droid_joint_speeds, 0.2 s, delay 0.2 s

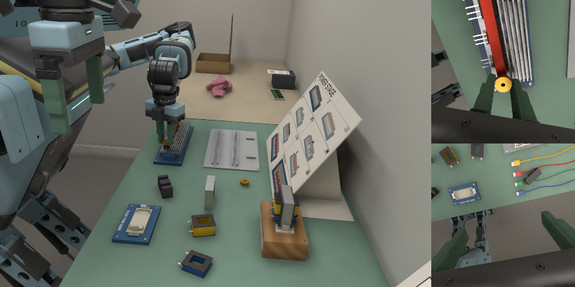R joints 34 126 30 106 -44 107 -149, 339 -382 344, 0 0 -100, 0 -100 0, 110. L joints 138 35 -100 132 -79 80 -19, 355 112 64, 1 0 -100, 91 -41 0, 24. Torso joints 362. Base. Camera 557 -830 523, -5 90 -44, 100 7 5

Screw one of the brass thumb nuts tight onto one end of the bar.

[0.01, 0.01, 0.01, -0.02, 0.01, 0.01, -0.01, 0.00, -0.07, 0.00, 0.10, 0.01, -0.03, 0.10, -2.04, 0.82, -0.006, 0.000, 0.000, 0.00]
